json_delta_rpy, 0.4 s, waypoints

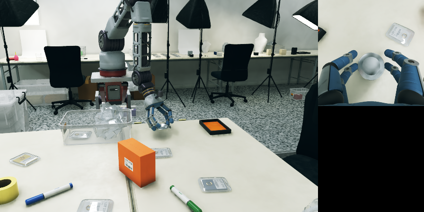R 764 205 67, 54 31 -79, 50 -87 0, 63, tips 18 -39 146, 18 40 147, -18 42 147, -18 -41 147. Camera 1871 -37 512, -93 19 -30, 20 98 0

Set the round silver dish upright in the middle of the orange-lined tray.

{"arm": {"position": {"x": -8.4, "y": 48.3, "z": 11.0}, "rotation": {"roll": 0.0, "pitch": 0.0, "yaw": 6.0}, "thumb": {"thumb_x": 0.0, "thumb_y": -0.2, "thumb_z": 0.0}, "index": {"index_x": 0.0, "index_y": 0.4, "index_z": 0.4}, "middle": {"middle_x": 0.0, "middle_y": -9.1, "middle_z": -1.2}, "ring": {"ring_x": 0.0, "ring_y": 6.6, "ring_z": -0.7}}}
